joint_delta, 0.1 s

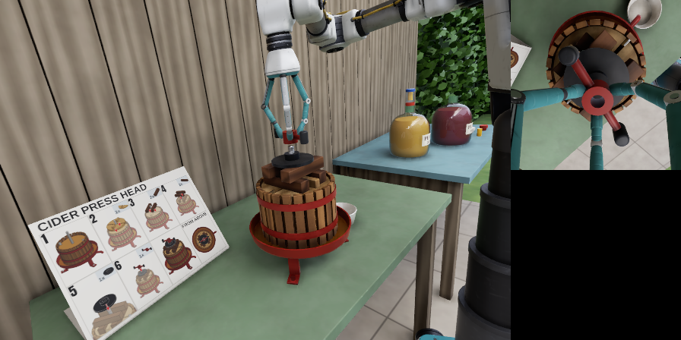R joints 82 35 -82 123 86 -97 -75, 472 -57 353, 0 -1 -100, -95 32 0, 32, tips 0 -21 199, 21 13 199, -18 11 199. Torso joints 480. Base. Camera 343 640 493, 30 -90 -30, -95 -27 -14

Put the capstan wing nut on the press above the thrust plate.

R498501499499498501498485t500517495i470485488m528488489 B500500500
